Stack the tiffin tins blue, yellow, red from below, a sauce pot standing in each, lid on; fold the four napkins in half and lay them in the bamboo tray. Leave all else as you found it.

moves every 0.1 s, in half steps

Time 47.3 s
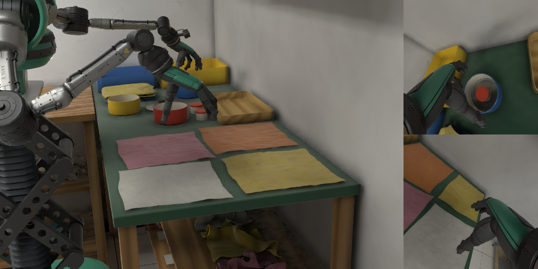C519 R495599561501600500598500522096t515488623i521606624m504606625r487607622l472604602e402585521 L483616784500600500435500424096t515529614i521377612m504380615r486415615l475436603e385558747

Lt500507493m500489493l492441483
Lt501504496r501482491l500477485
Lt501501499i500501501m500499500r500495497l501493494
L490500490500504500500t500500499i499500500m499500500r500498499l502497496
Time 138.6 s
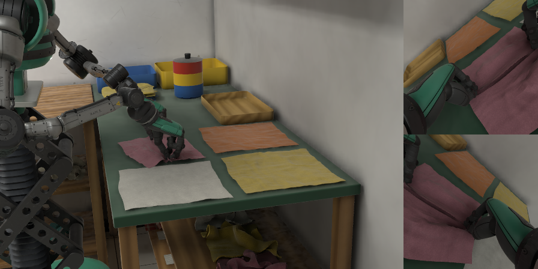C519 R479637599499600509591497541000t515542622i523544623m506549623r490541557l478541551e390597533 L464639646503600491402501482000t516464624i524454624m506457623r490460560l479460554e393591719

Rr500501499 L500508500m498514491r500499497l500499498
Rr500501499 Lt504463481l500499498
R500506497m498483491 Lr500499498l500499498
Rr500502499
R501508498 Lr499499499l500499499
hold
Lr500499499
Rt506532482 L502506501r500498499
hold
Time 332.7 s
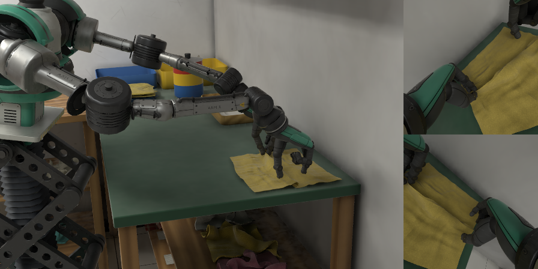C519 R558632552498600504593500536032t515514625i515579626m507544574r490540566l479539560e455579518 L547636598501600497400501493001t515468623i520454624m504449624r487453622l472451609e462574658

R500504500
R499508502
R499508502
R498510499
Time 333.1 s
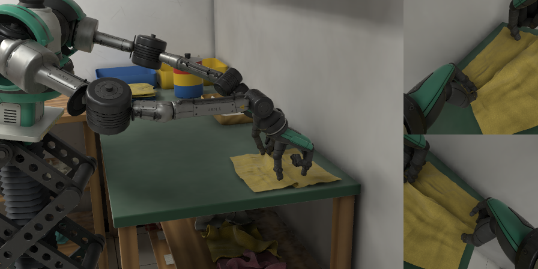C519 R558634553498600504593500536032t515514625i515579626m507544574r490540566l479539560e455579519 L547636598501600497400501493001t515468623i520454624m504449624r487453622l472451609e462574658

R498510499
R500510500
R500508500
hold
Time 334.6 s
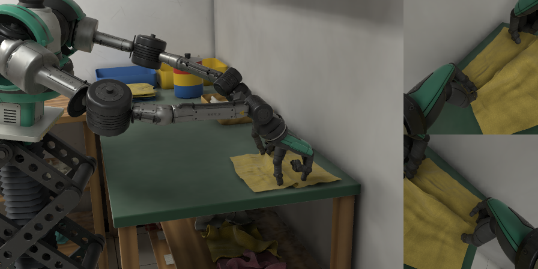C519 R558637553499600504593500536032t515514625i515579626m507544574r490540566l479539560e455580520 L547636598501600497400501493001t515468623i520454624m504449624r487453622l472451609e462574658

R497508500i499501500
hold
hold
Rt501501500
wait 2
Rt501504500i501496500 L500500500
Rt500505500i500495500
hold
Rt500505500i500495500
Rt501505500i501494500
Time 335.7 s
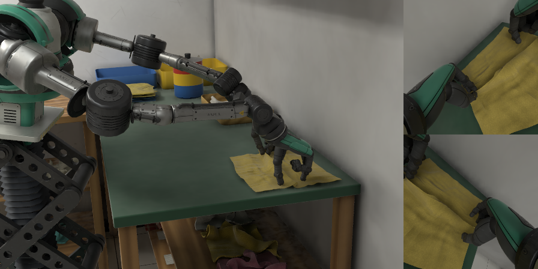C519 R558637553499600504593500536029t514516625i514577626m507544574r490540566l479539560e455581520 L547636599501600497400501493001t515468623i520454624m504449624r487453622l472451609e462574658

Rt501505500
R498508499t500505500i500494500
Rt500506500i500493500
hold
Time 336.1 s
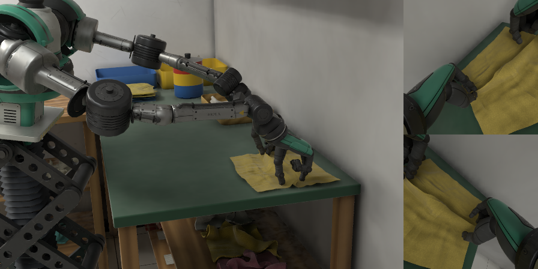C519 R558637553499600504593500536023t515520625i515574626m507544574r490540566l479539560e455581520 L547636599501600497400501493001t515468623i520454624m504449624r487453622l472451609e462574658

Rt500506499i500492499
Rt500506499i500491499
Rt500506499
Rt500504500i501493500
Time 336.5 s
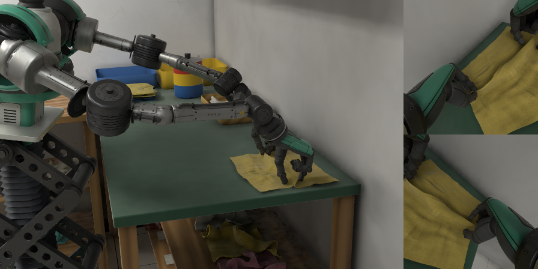C519 R558637553499600504593499536015t515526624i514569626m507544574r490540566l479539560e455581520 L547636599501600497400501493001t515468623i520454624m504449624r487453622l472451609e462574658

Rt500503500i500498499
Rt500503500
Rt500504500
Ri501500500
Rt500503500
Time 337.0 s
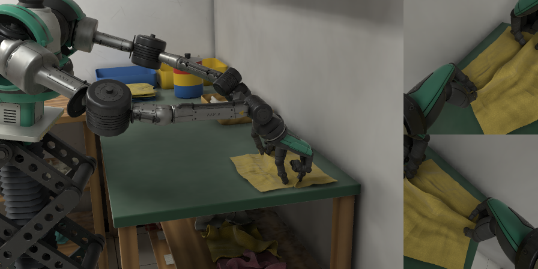C519 R557637553498600504593500536010t515530624i516568625m507544574r490540566l479539560e455581520 L547636598501600497400501493001t515468623i520454624m504449624r487453622l472451609e462574658

Rt500504500
R500508500
Rt500505500
Rt500503499i500498500
Rt500507498i500493499m500500499r500500498l500500498
R502508501t501511497i501490498m500500497r500500497l501500497
R500506500
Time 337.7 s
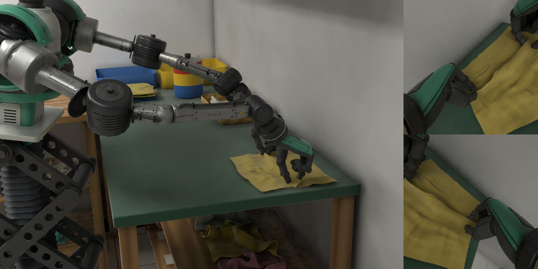C519 R558637553499600504593500536000t516538623i516562624m507544572r490540564l479539558e455581520 L547636599501600497400501493001t515468623i520454624m504449624r487453622l472451609e462574658

Rt500506498i501493498m500500497r500500497l501501497
R496506499t500504499m500500497r500500497
R498506499i500496499m500500497l501500498
Rm500500497r500500497l500500498
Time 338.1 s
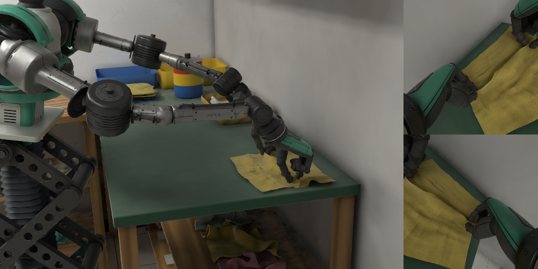C519 R558638553499600504593500536000t516542622i516558623m507544568r490540561l479540555e455581520 L547636598501600497400501493001t515468623i520454624m504449624r487453622l472451609e462574658

R500506500m500500497l500500498
Rt499503499i500497499m500500497r500501497l500500498
R498508499t500503499m500500497l500501498
Rm500500497r500501498
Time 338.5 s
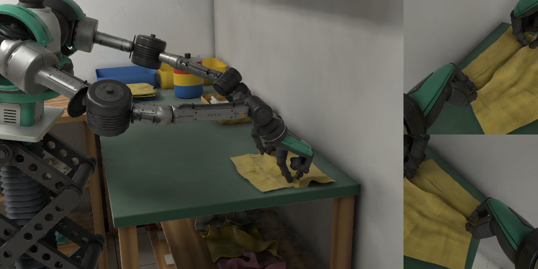C519 R558638553499600504593500536000t516542622i516558623m507544565r490541558l479540552e455581520 L547636599501600497400501493001t515468623i520454624m504449624r487453622l472451609e462574658

Rm500501498r499501498
Rl500501499
Rr499501499
Rr500502499l500501499
hold
R498504499
R500502500
R500500500
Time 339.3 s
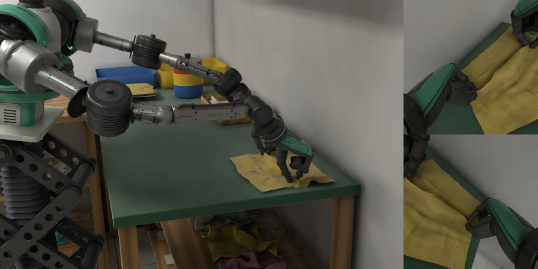C519 R558638553498600504593500536000t516542622i516558623m507545563r490543556l478542551e455581520 L547636598501600497400501493001t515468623i520454624m504449624r487453622l472451609e462574658

R500498500
R498496499
R500494500
R500492500
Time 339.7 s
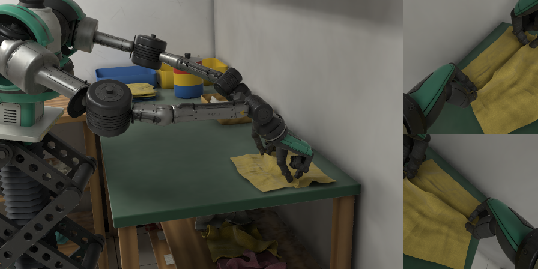C519 R557637553498600504593500536000t516542622i516558623m507545563r490543556l478542551e455581520 L547636598501600497400501493001t515468623i520454624m504449624r487453622l472451609e462574658

R500492500
R500490500
R500490500 L500498500
R500488500 L500492500
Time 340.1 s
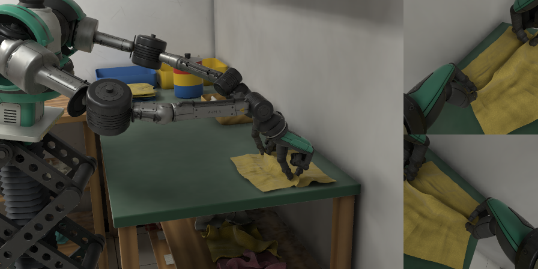C519 R558635553498600504593500536000t516542622i516558623m507545563r490543556l478542551e455580519 L547636598501600497400501493001t515468623i520454624m504449624r487453622l472451609e462574658

R498488499 L500488500
R500484500 L500484500
R500482500 L498484499
R499480502 L498482499
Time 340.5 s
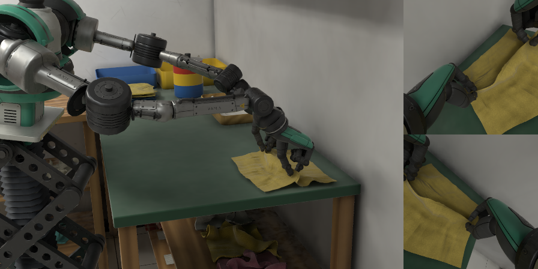C519 R558632553498600504593500536000t516542622i516558623m507545563r490543556l478542551e455579519 L547633598501600497400501493001t515467623i520454624m504449624r487453622l472451609e462573659

R500480500 L499480502
R500480500 L499480502
R499480502 L500480500
R499480502 L500480500
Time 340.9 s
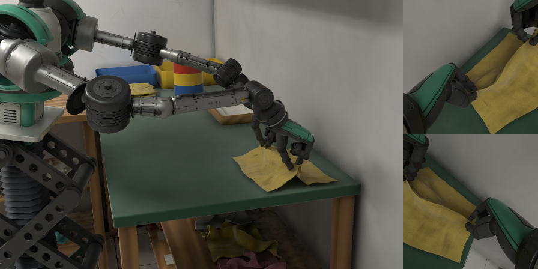C519 R558628553498600503593500536000t516542622i516558623m507545563r490543556l478542551e455578518 L547629598501600497400501493001t515467623i520454624m504449624r487453622l472451609e462572660

R500482500 L500480500
R500484500 L499482502
R500486500 L498486499
R500490500
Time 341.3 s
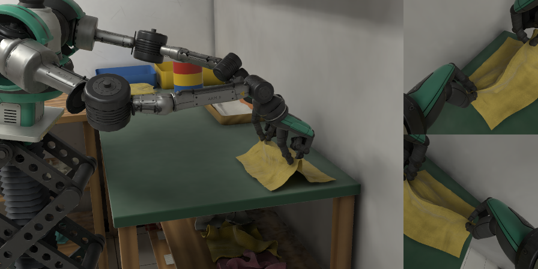C519 R558625553498600504593500536000t516542622i516558623m507545563r490543556l478542551e456577517 L547626599501600497400501493001t515467623i520454624m504449624r487453622l472451609e463570660

hold
hold
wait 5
R498492499 L498492499
R498484499 L497484500
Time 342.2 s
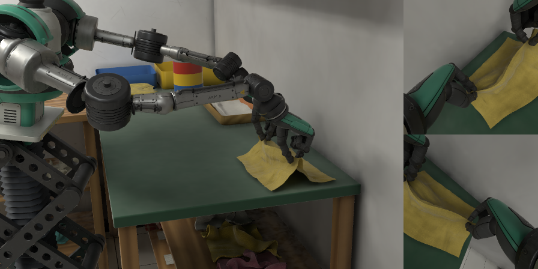C519 R558624553498600504593500536000t516542622i516558623m507545563r490543556l478542551e456577517 L547625598501600497400501493001t515467623i520454624m504449624r487453622l472451609e463570660

R498474499500500497500 L498474503501500498500
R497468500 L498468503
R496464499 L496464502500500497500
R496464499501500498500 L496464502500500497500
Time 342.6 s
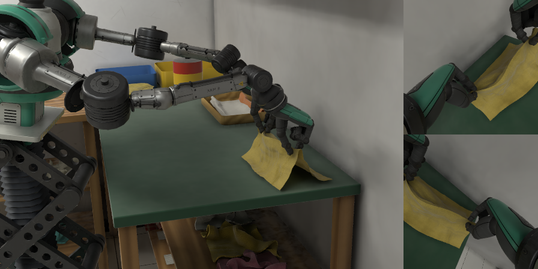C519 R557618552500600503593499536000t516542622i516558623m507545563r490543556l478542551e455575515 L547619598502600497400502494001t515467623i520454624m504449624r487453622l472451609e463568662

R496464499 L494468505502500497500e502482514
R494466501501500498500 L493468503
R490466503502500497500 L492466504501502496500
R488468504501502496500 L491468506501502496500
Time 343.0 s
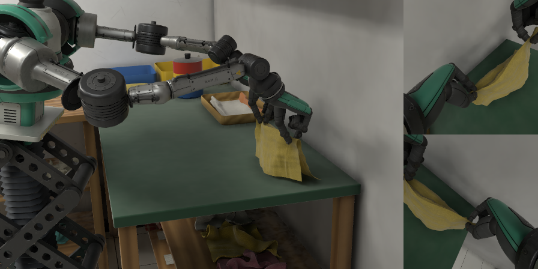C519 R556611553501600504593497536000t516542622i516558623m507545563r490543556l478542551e454573513 L546612599505600498400505494001t515467623i520454624m504449624r487453622l472451609e464565665

R486468502501502496500 L488468506501502496500
R485468504502502494500 L488470506501502496500
R482470504502502494500 L487470508502502494500
R479474509502504494500e484492474 L484472508502504494500
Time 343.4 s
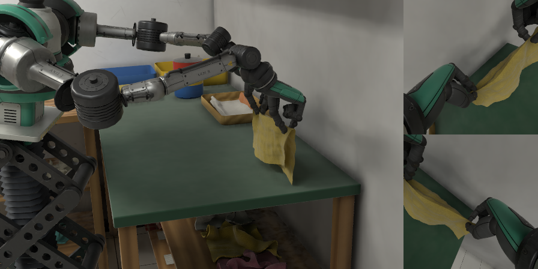C519 R553605554506600505594493534000t516542622i516558623m507545563r490543556l478542551e452573508 L543606601509600498400509495001t515467623i520454624m504449624r487453622l472451609e463563669

R476476510502504494500 L481476509502504494500
R474478509502504494500 L480480511502504494500
R473482510501504496500 L481482513501504496500
R472486512502504497500 L480484515502504497500
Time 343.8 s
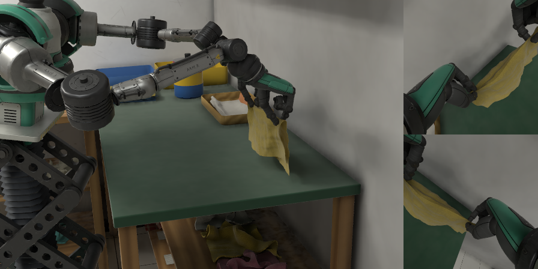C519 R548600555510599506594488531000t516542622i516558623m507545563r490543556l478542551e448572503 L540602603513599499401513499001t515467623i520454624m504449624r487453622l472451609e462562675

R471488514502504497500 L480486515502506497500
R469490512501506496500 L478488514501506496500e492492531
R468490514500506497500 L478492517501506496500
R467492516500506497500 L478494517501506496500
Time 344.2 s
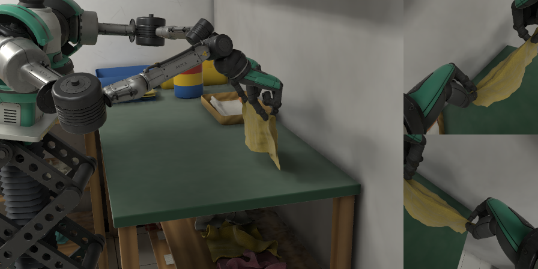C519 R542598558514599506595485527000t516542622i516558623m507545563r490543556l478542551e445572500 L535599606516599499401516503001t515467623i520454624m504449624r487453622l472451609e461561682

R467494516502506497500 L478494517500506497500
R470494515502506497500 L478494517500506497500
R472494515500504497500 L480494515501504498500
R475496511500504497500 L484496513501504498500
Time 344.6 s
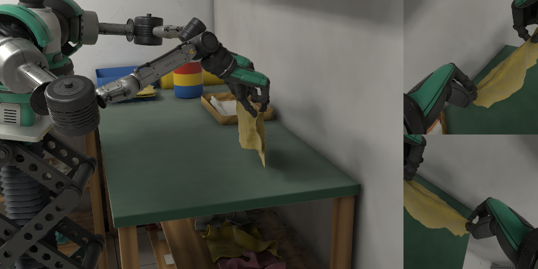C519 R536597561517598506596482523000t516542622i516558623m507545563r490543556l478542551e442573497 L531598609518598499402518507001t515467623i520453624m504449624r487453622l472451609e458562688

R481498509 L489496509501504498500
R488496506 L491498506
R493498503 L495498504
hold
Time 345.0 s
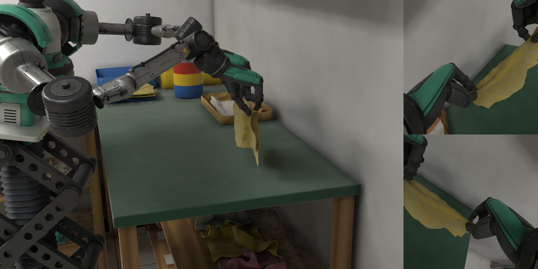C519 R533596563517598506596482522000t516542622i516558623m507545563r490543556l478542551e441573496 L529598611519598499402519508001t515467623i520453624m504449624r487453622l472451609e457562690

hold
hold
R500498500
B500501503
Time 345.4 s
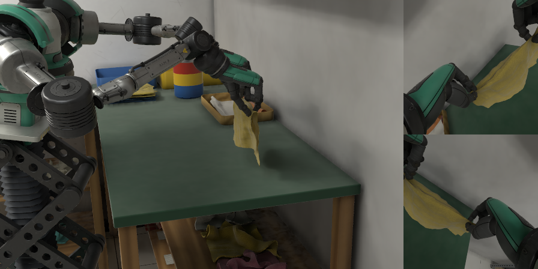C519 R533597563517598506596482522000t516542622i516558623m507545563r490543556l478542551e441573496 L529598611519598499402519508001t515467623i520453624m504449624r487453622l472451609e457562690

B500505513
B501511529
B501517546
L500500507498500499500 B501522559
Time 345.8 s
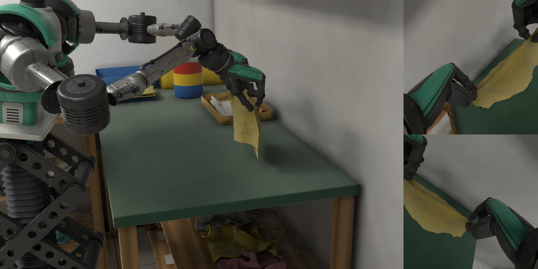C519 R536596577517598508594482529000t516542622i516558623m507545563r490543556l478542551e449573505 L528598625519598501402519501001t515467623i520453624m504449624r487453622l472451609e451562699

R500500507498502499500 B501526567
B501527570
R497498500 L497498500 B500525568
B500522560
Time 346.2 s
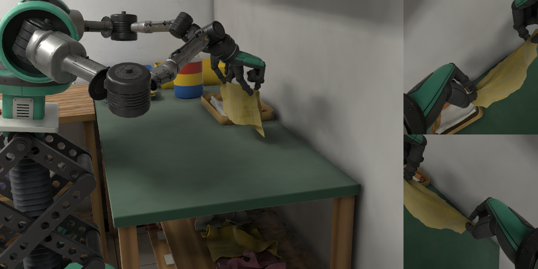C519 R538597620515598510587482546000t516542622i516558623m507545563r490543556l478542551e467573532 L521598666519598504404519482001t515467623i520453624m504449624r487453622l472451609e430562722

B501518548
B501512533
B500505516
hold
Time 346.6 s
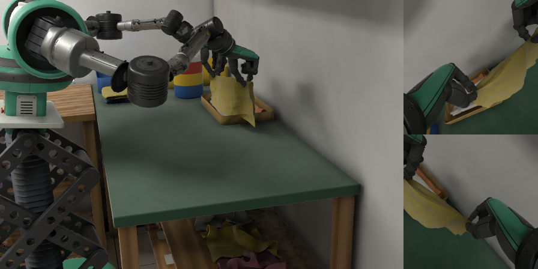C519 R535597643514598511582482555000t516543622i516558623m507545563r490543556l478542551e474573546 L514598686519598505406519472001t515467623i520453624m504449624r487453622l472451609e418562732

hold
hold
hold
hold
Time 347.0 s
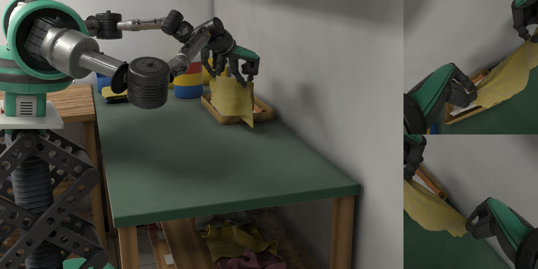C519 R535596641514598512582481555000t516542622i516558623m507545563r490543556l478542551e474573546 L514598684518598506406519472001t515467623i520453624m504449624r487453622l472451609e418562732

hold
hold
hold
hold
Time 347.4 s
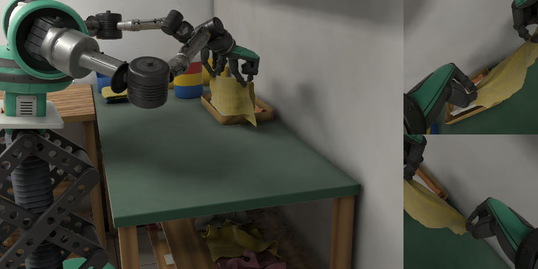C519 R535596641514598512582481555000t516542622i516558623m507545563r490543556l478542551e474573546 L514598684518598506406519472001t515467623i520453624m504449624r487453622l472451609e418562732

hold
hold
hold
hold
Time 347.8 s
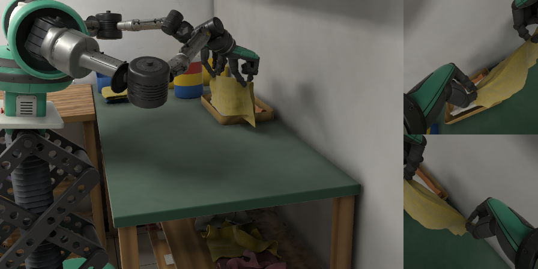C519 R535596641514598512582481555000t516542622i516558623m507545563r490543556l478542551e474573546 L514598684518598506406519472001t515467623i520453624m504449624r487453622l472451609e418562732

hold
hold
hold
hold
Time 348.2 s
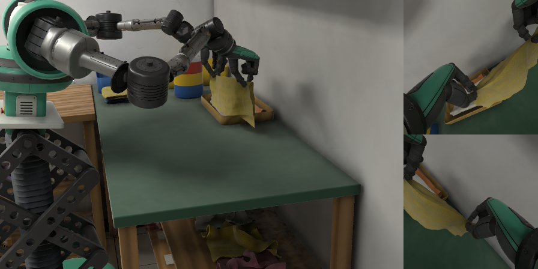C519 R535596641514598512582481555000t516542622i516558623m507545563r490543556l478542551e474573546 L514598684518598506406519472001t515467623i520453624m504449624r487453622l472451609e418562732

hold
hold
hold
hold
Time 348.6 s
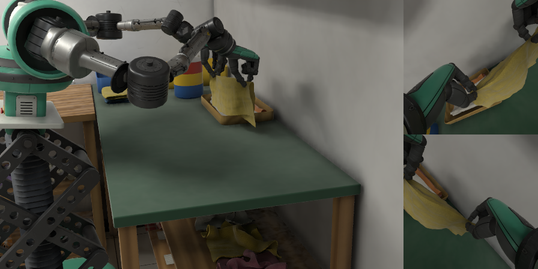C519 R535596641514598512582481555000t516542622i516558623m507545563r490543556l478542551e474573546 L514598684518598506406519472001t515467623i520453624m504449624r487453622l472451609e418562732

hold
hold
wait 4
R496498509500502500500 L497500510500502500500
R492498521500504500500 L497500522500504500500
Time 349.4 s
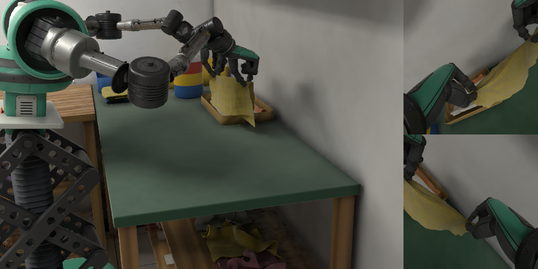C519 R535596642514598512582481554000t516542622i516558623m507545563r490543556l478542551e474573546 L514598686518598506406519473001t515467623i520453624m504449624r487453622l472451609e418562732

R486500537501506498500 L494498540501506498500
R482500546500506497500 L494498550500506497500
R479500551500506497500 L492500556500508497500
R480498552501508498500 L492500556501508498500
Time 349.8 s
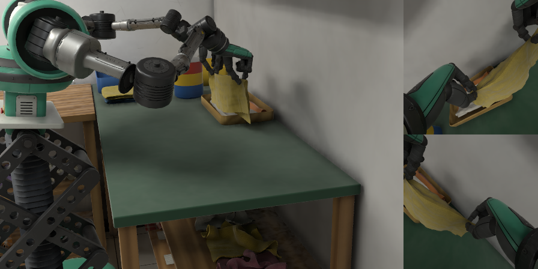C519 R531597652516598511584480550000t516543622i516558623m507545563r490543556l478542551e476575554 L512598696520598505405521478001t515467623i520453624m504449624r487453622l472451609e411562738

R481500551501508498500 L493498554501508498500
R480500549501508498500 L495498555501508498500e464492523
R480500549501508498500 L495500555501508498500e465492522
R480498552501508498500 L492498556501506498500e466494520
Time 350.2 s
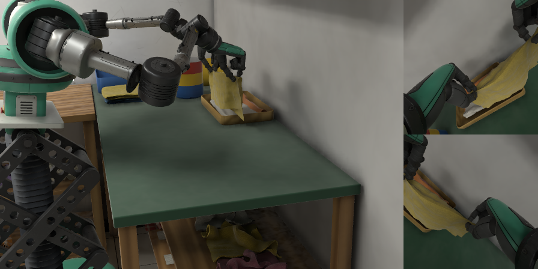C519 R527596662518598511587479545000t516543622i516558623m507545563r490543556l478542551e478577563 L511598707522598505404522483001t515467623i520453624m504449624r487453622l472451609e404561742

R480500552500508497500 L492500556500506497500e467498518
R481500551500508497500 L493498554500508497500
R481500551502508497500 L493500554501508498500
R480498549502506497500 L493500554501508498500
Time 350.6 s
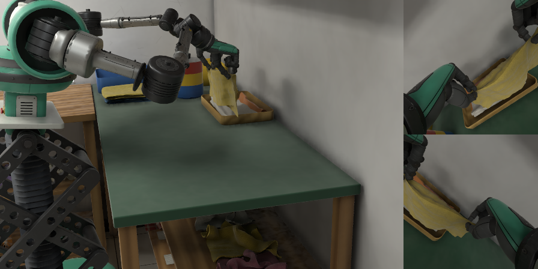C519 R523597673520597511589477540000t516543622i516558623m507545563r490543556l478542551e479578574 L510598719523597504403523489001t515467623i520453624m504449624r487453622l472451609e397561746

R480498549501506498500e501494550 L493500554501508498500
R480498549501508498500 L493498554501508498500
R481500551501508498500 L494498557500508497500
R481500551500508497500 L493500554500508497500
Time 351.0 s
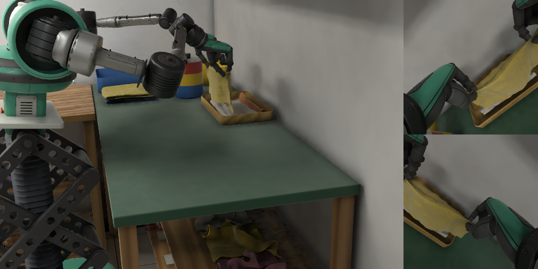C519 R520597683522597510591476535000t516543622i516558623m507545563r490543556l478542551e479577585 L509598730525597503403525494001t515467623i520453624m504449624r487453622l472451609e392560748

R483498544500506497500 L494500550501506498500
R485500536501506498500 L494500540501504498500
R489500526 L496498529501504498500
R492500519501504498500 L498498520
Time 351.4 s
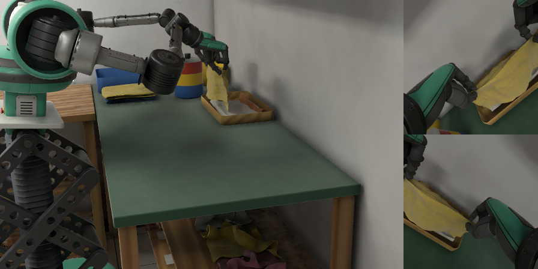C519 R517596690523597510591475532000t516543622i516558623m507545563r490543556l478542551e478577594 L508598738526597503403526498001t515467623i520453624m504449624r487453622l472451609e389560749

R496498509 L499498512
hold
R500498500
hold
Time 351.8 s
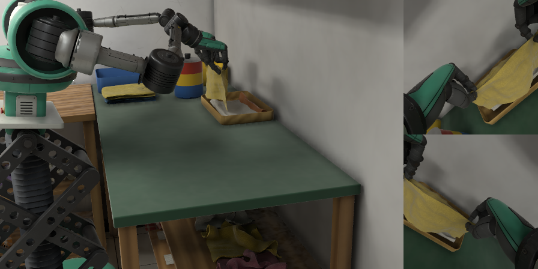C519 R517596691524597510592474531000t516543622i516558623m507545563r490543556l478542551e477577595 L508598739526597503403526498001t515467623i520453624m504449624r487453622l472451609e388560749

R500500500
hold
L498500499500502500500
R501500498
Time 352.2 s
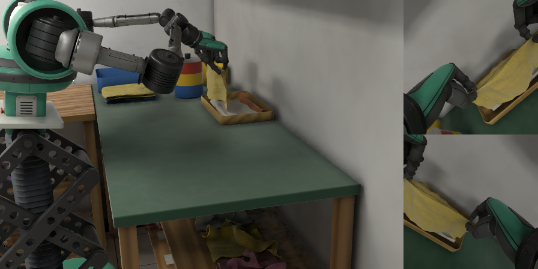C519 R517597691524597510592474531000t516543622i516558623m507545563r490543556l478542551e477577595 L508598739526597502403526499001t515467623i520453624m504449624r487453622l472451609e388560749

hold
R500500497 L500498500
hold
hold
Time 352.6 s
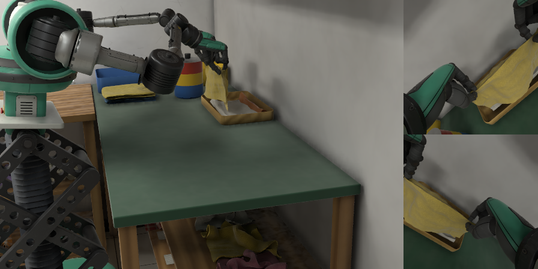C519 R517597691524597510592474531000t516543622i516558623m507545563r490543556l478542551e477577595 L508598739526597502403526499001t515467623i520453624m504449624r487453622l472451609e388560749

hold
hold
hold
hold
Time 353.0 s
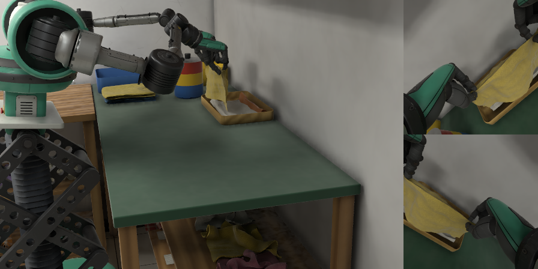C519 R517597691524597510592474531000t516543622i516558623m507545563r490543556l478542551e477577595 L508598739526597502403526499001t515467623i520453624m504449624r487453622l472451609e388560749

hold
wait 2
R496500499 L494502498
R490502497500498500500 L488502496500498500500
R485506494 L482504494
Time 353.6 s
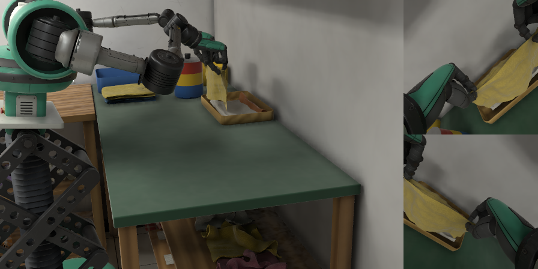C519 R516597691524597510591474531000t516543622i516558623m507545563r490543556l478542551e477577595 L507598738526597503403526498001t515467623i520453624m504449624r487453622l472451609e387560750

R480508491499498502500 L477506491500498500500
R479510492 L477510491
R480512493500498500500e501504488 L479514492500498500500e479496505
R486516495 L485518494
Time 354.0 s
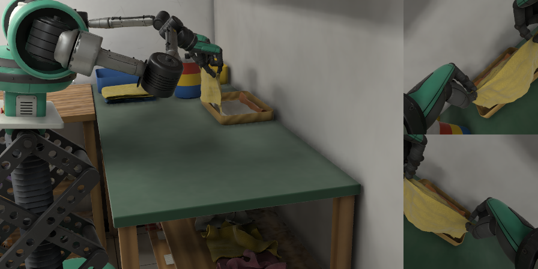C519 R512599689523597510591475532000t516543622i516558623m507545563r490543556l478542551e477579593 L502600737526597503403526497001t515467623i520453624m504449624r487453622l472451609e383560750

R492518497 L492518497
R500522500 L503520500501500498500
R510522503 L510520503
R517518504501500498500 L517520504
